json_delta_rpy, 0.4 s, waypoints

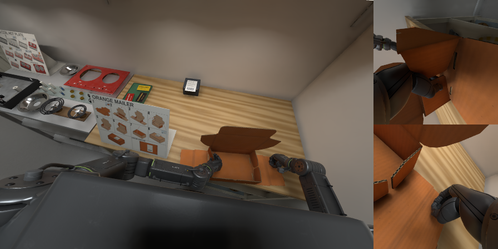R 354 -424 876, -20 -1 -98, 98 6 -20, 0, tips 14 41 97, 17 47 101, 4 52 102, -10 62 102, -23 65 92. L 340 -101 887, 79 10 -61, 0 99 17, 0, tips 15 -34 103, 17 -44 106, 3 -39 103, -10 -35 100, -23 -40 92. Base. Head 8 58. Camera 119 9 1566, 53 8 -85, 14 -99 0

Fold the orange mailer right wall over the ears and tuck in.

{"right": {"position": {"x": -28.8, "y": -0.2, "z": -2.5}, "rotation": {"roll": 0.3, "pitch": 0.5, "yaw": -5.6}, "grip": 0.42, "thumb": {"thumb_x": -1.9, "thumb_y": -23.9, "thumb_z": 7.3}, "index": {"index_x": 1.2, "index_y": 16.1, "index_z": 4.2}, "middle": {"middle_x": -0.6, "middle_y": 9.5, "middle_z": 2.9}, "ring": {"ring_x": 0.0, "ring_y": -0.1, "ring_z": 0.2}, "little": {"little_x": 0.0, "little_y": -0.2, "little_z": 0.0}}, "left": {"position": {"x": -3.3, "y": 0.9, "z": -4.3}, "rotation": {"roll": 0.1, "pitch": 0.3, "yaw": -6.1}, "grip": 0.01, "thumb": {"thumb_x": 4.3, "thumb_y": -37.9, "thumb_z": -28.1}, "index": {"index_x": -2.8, "index_y": 27.2, "index_z": -16.4}, "middle": {"middle_x": 1.3, "middle_y": 6.8, "middle_z": -4.8}, "ring": {"ring_x": 1.1, "ring_y": 2.6, "ring_z": -1.9}, "little": {"little_x": -0.4, "little_y": -0.4, "little_z": 0.0}}, "base": {"forward": -0.2, "left": -0.1, "turn_left": 0.0}}
